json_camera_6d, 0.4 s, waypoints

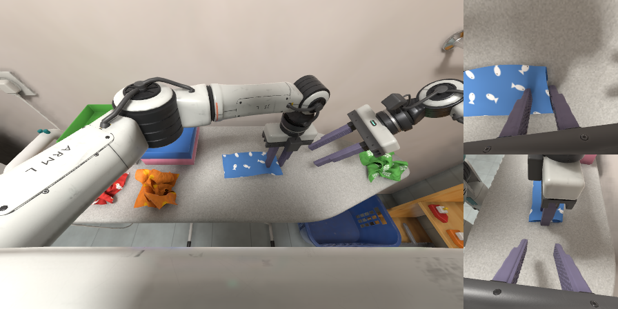R 263 0 481, -64 44 63, 0 -82 58, 50. L 146 28 530, -5 58 81, 99 -7 11, 34. Base. Head 0 55. Camera 1342, 0 -58 -82
{"right": {"position": [0.263, 0.000, 0.481], "rotation": [-0.766, -0.372, -0.524, 0.003, -0.818, 0.576], "gripper": 0.050}, "left": {"position": [0.146, 0.028, 0.530], "rotation": [-0.124, -0.810, 0.574, 0.991, -0.074, 0.109], "gripper": 0.034}, "base": [0.000, 0.000, 0.000], "head": [0.001, 0.959]}

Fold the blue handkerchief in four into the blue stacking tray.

{"right": {"position": [0.263, -0.001, 0.481], "rotation": [-0.766, -0.372, -0.523, 0.004, -0.817, 0.576], "gripper": 0.050}, "left": {"position": [0.141, 0.032, 0.533], "rotation": [-0.123, -0.812, 0.570, 0.991, -0.066, 0.120], "gripper": 0.027}, "base": [0.000, 0.000, 0.000], "head": [-0.001, 0.958]}
